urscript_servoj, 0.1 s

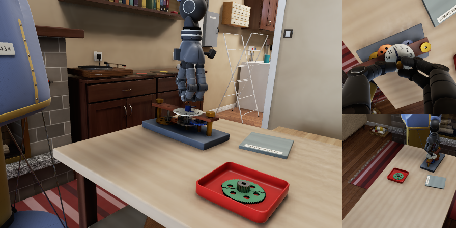R joints 123 20 -121 101 -66 27 -132, 771 -48 118, 1 0 -100, 50 -87 0, 4, tips 0 -16 158, 15 13 160, -15 8 159. Torso joints 512. Camera 845 -823 278, -15 95 -26, 98 17 4
servoj([2.1554, 0.3415, -2.1123, 1.7556, -1.1526, 0.4682, -2.2958])
rq_move(248)
set_thumb([0.000, -0.016, 0.158])
set_index([0.015, 0.013, 0.160])
set_middle([-0.015, 0.008, 0.159])
set_torso([0.512])

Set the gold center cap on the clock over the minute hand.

servoj([2.1487, 0.3431, -2.1139, 1.7589, -1.1485, 0.4595, -2.2932])
rq_move(255)
set_thumb([0.000, -0.014, 0.158])
set_index([0.015, 0.008, 0.158])
set_middle([-0.015, 0.009, 0.159])
